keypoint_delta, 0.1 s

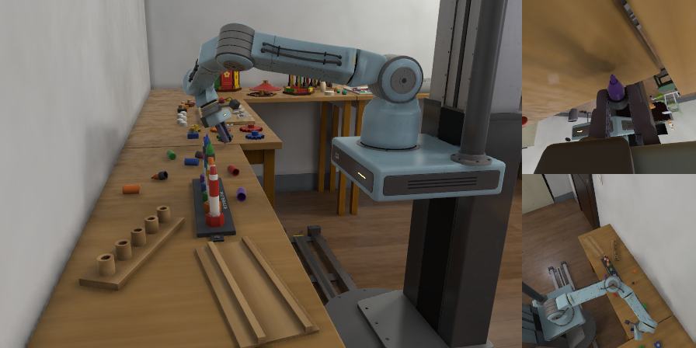R -112 331 1404, 44 89 -14, 31 0 95, 20. Base. Camera 361, 0 30 95, 100 0 0

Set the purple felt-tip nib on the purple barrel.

R511468460486512533471512497
